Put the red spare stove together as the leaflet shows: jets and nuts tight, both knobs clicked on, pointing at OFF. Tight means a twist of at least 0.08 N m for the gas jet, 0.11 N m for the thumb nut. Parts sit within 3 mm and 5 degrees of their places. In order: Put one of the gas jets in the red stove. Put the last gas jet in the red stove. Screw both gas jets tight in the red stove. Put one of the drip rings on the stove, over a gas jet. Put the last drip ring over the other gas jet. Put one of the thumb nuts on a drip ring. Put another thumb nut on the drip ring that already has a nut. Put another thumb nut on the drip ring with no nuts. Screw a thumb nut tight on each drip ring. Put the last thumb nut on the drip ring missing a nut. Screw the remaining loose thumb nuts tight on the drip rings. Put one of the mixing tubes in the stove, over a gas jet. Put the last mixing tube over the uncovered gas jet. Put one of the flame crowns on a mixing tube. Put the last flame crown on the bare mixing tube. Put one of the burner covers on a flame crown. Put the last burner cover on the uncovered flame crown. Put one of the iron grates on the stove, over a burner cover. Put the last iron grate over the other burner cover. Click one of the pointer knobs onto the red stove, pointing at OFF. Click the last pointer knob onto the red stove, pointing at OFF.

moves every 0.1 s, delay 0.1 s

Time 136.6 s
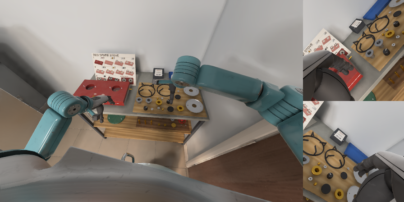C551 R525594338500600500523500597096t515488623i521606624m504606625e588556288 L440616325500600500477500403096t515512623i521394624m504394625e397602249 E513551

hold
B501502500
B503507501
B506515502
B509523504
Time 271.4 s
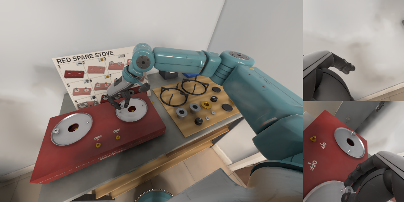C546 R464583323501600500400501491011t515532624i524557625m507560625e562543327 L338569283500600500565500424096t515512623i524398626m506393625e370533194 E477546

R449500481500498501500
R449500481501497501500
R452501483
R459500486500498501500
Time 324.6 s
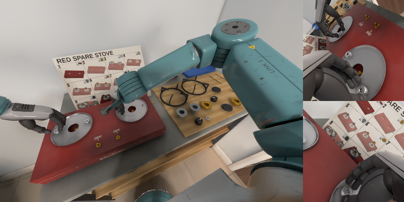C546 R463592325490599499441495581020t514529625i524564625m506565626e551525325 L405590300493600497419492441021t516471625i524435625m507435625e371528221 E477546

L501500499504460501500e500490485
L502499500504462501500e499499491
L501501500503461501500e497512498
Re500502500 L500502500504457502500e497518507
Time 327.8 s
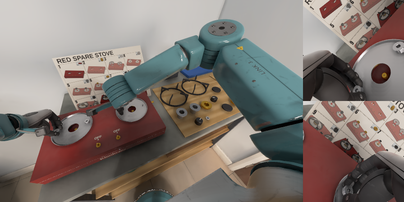C546 R463593325494600501466497594009t513532624i525557625m505555624e541525324 L406593300494600501534503406011t517468624i523444625m506441625e371534220 E477546

Lt498480493i498511496m500510496
R500500501500502500500 L500500500500502500500
R500500501500504500500 L500500500500505500500
R500500501500506500500 L499500500499506500500i498510496m499510495
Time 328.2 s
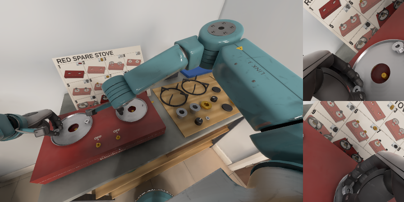C546 R463593325494600501468498595009t513533624i525558625m505555624e541525324 L406593300494600501532503405010t517467624i524445625m507441625e370534220 E477546

R500500501500507499500t507522492i496489495m500492497 L499500500499507500500
R500500501500508499500e491496497 L499500500500507500500
R500500501500508500500 L499500500500507500500i497508497
R501500501500508500500 L499500500500507500500
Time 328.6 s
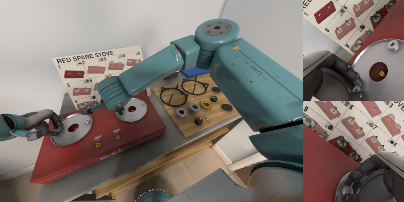C546 R463593325495600501477498597009t513533624i524558625m505556625e538525324 L406593300495600501523502403008t517467624i524446625m506441625e370535218 E477546

R501500501499508500500 L499500500500507500500
R501500501499506500500 L498500500500506500500t496481493
R501500501500503500500
hold
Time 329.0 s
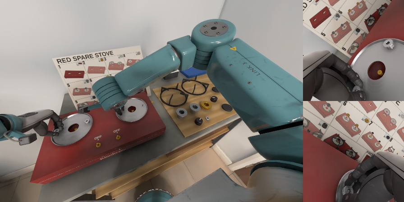C546 R463593325494600500486499599009t514532624i523558625m505556625e536525323 L406593300495600501514502401008t517467624i523445625m506441625e370535216 E477546

hold
R501500501500503499500 L498500500500503500500
R501500500500506499500 L498500500499506500500
R501500500500508500500 L498500500499507500500t494482492
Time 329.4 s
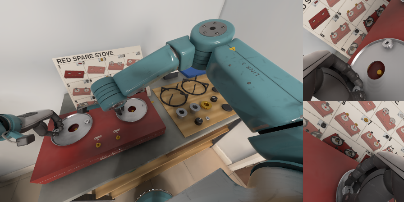C546 R463593325495600501488499599009t514533624i523558625m505556625e535525323 L406593300495600501511502401008t517466624i523445625m506441625e370535215 E477546

R501500501499508500500 L499500500500507500500
R501500501499508500500 L498500500500507500500
R501500500500508499500 L498500500500508500500e501496498
R501500500500508499500 L498499500500508501500
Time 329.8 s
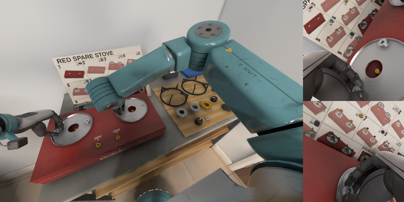C546 R463593325495600501499499600010t513533624i523558625m505556625e533525322 L406593300496600501501501400008t517466623i523445625m506441625e369535214 E477546

R501500500500507500500i498488495m500490495 L498499500500507501500
R501500500500505500500 Lt492482493i499507497
hold
hold
